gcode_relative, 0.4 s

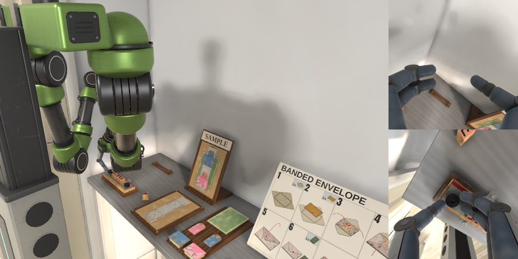R 357 332 53, 1 -1 -100, 58 -81 1, 23, tips 0 -21 146, 12 19 147, -12 19 146. L 548 322 363, 83 5 -56, 33 -86 40, 51, tips 0 34 131, 12 -33 133, -12 -33 133. Base. Camera -319 -789 727, 70 62 -36, 66 -75 0

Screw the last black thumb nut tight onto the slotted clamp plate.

T1 G91 G1 X-0.2 Y0.8 Z-0.1 A0.2 B0.2 C31.6 S12.1
T1 M100 (thumb) 0.0 6.6 -0.5
T1 M100 (index) 0.0 -5.5 0.4
T1 M100 (middle) 0.0 -6.1 -0.6
T2 G91 G1 X0.2 Y0.3 Z-0.2 A0.0 B0.0 C0.0 S50.4
